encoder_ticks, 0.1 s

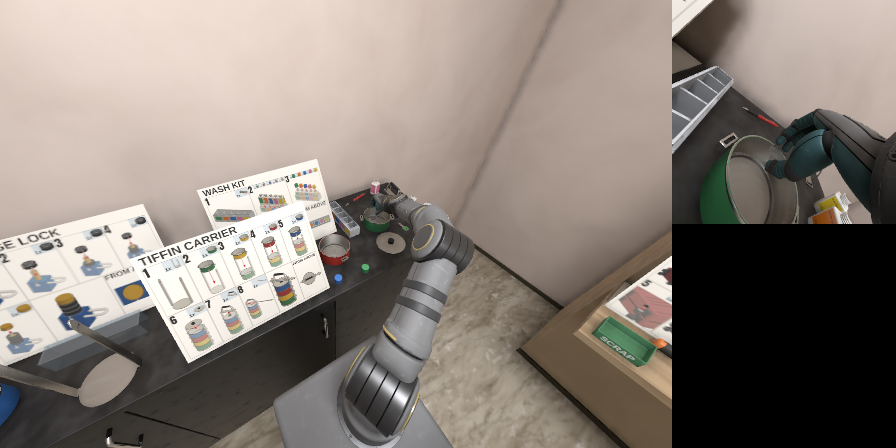R joints 68 52 36 76 30 9 -67, 567 -391 75, 34 -11 -93, 89 -30 35, 24, tips 13 21 104, 18 57 105, 4 57 105. Torso joints 500. Base. Head -30 42. Camera 12 116 654, 64 -37 -67, -50 -87 0
2826,2643,2458,2913,2391,2154,1289,24,13,21,104,18,57,105,4,57,105,500,0,0,2048,1707,2527

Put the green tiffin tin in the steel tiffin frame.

2848,2596,2468,2964,2401,2143,1300,24,13,21,104,18,58,105,4,57,105,500,0,0,2048,1707,2527
